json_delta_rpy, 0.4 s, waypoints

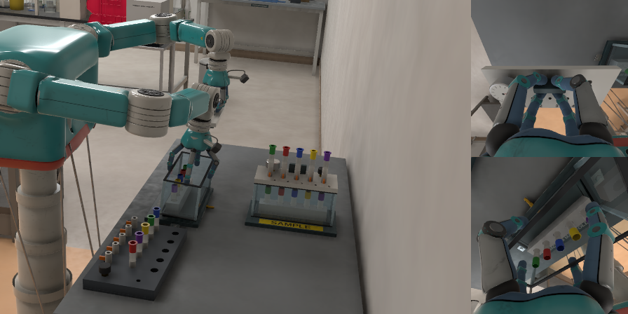R 437 -30 927, -9 1 -100, -99 9 9, 94, tips 0 -48 121, 73 0 123, 0 59 123, -72 0 123. L 470 286 1021, -1 0 -100, 64 -77 -1, 13, tips 0 13 122, 14 0 122, 0 -14 122, -13 0 122. Base. Camera 564 -1541 1555, -1 93 -36, 100 4 8

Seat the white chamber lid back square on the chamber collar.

{"right": {"position": {"x": -1.2, "y": 0.5, "z": 6.6}, "grip": 0.63, "thumb": {"thumb_x": 0.0, "thumb_y": 17.1, "thumb_z": -2.9}, "index": {"index_x": -0.1, "index_y": 0.0, "index_z": 0.1}, "middle": {"middle_x": 0.0, "middle_y": -19.4, "middle_z": 0.6}, "ring": {"ring_x": 0.1, "ring_y": 0.0, "ring_z": 0.1}}, "left": {"position": {"x": -0.5, "y": -0.1, "z": 1.6}, "rotation": {"roll": 0.1, "pitch": 0.1, "yaw": 0.0}, "grip": 0.00, "thumb": {"thumb_x": 0.0, "thumb_y": -26.0, "thumb_z": -18.1}, "index": {"index_x": -39.0, "index_y": -2.0, "index_z": -37.0}, "middle": {"middle_x": 1.0, "middle_y": 39.0, "middle_z": -36.0}, "ring": {"ring_x": 38.0, "ring_y": -2.0, "ring_z": -36.0}}, "base": {"forward": -0.2, "left": 0.0, "turn_left": 0.0}}
